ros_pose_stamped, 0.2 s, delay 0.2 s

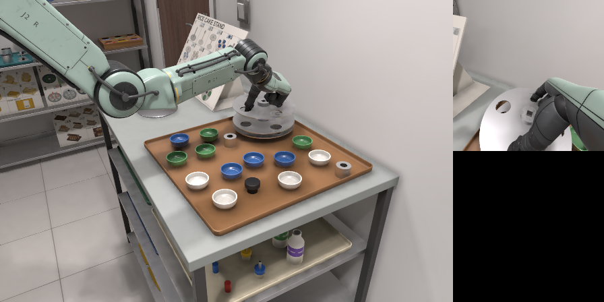R 798 -45 92, 12 41 -91, 96 -29 0, 60, tips 19 3 150, 20 111 151, 8 53 77, -13 51 67. Base. Camera -34 -709 562, 61 61 -51, 69 -72 -3
pose: {position: {x: 0.7982, y: -0.0448, z: 0.0924}, orientation: {x: -0.785, y: -0.581, z: -0.174, w: 0.130}}
gripper: {position: 0.0595}
thumb: {thumb_x: 0.0190, thumb_y: 0.0033, thumb_z: 0.1495}
index: {index_x: 0.0198, index_y: 0.1106, index_z: 0.1514}
middle: {middle_x: 0.0082, middle_y: 0.0532, middle_z: 0.0765}
ring: {ring_x: -0.0135, ring_y: 0.0509, ring_z: 0.0672}
base: {forward: 0.0000, left: 0.0000, turn_left: 0.000}

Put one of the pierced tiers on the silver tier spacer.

pose: {position: {x: 0.7887, y: -0.0117, z: 0.1777}, orientation: {x: -0.807, y: -0.550, z: -0.177, w: 0.123}}
gripper: {position: 0.0441}
thumb: {thumb_x: 0.0212, thumb_y: 0.0334, thumb_z: 0.1479}
index: {index_x: 0.0215, index_y: 0.0821, index_z: 0.1511}
middle: {middle_x: 0.0082, middle_y: 0.0532, middle_z: 0.0764}
ring: {ring_x: -0.0135, ring_y: 0.0510, ring_z: 0.0672}
